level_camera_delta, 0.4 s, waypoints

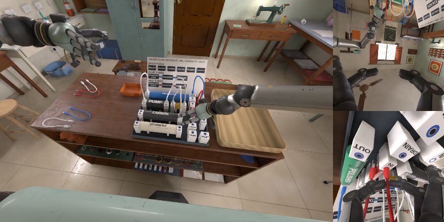R 150 548 431, -36 81 46, -83 -5 -56, 3, tips 0 -13 130, 23 89 140, 0 7 130, -23 88 140. L -194 165 427, 98 16 12, -13 2 99, 42, tips 0 31 129, 23 -103 129, 0 -29 131, -23 -103 129. Base. Head 6 50. Camera 1478, 0 77 63, 100 0 0

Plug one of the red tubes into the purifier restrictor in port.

R500500500500500500523t500491499i500514489m500514500r500514490 L500500500500500500501t500500500i500500500m500500500r500501501 B500500500
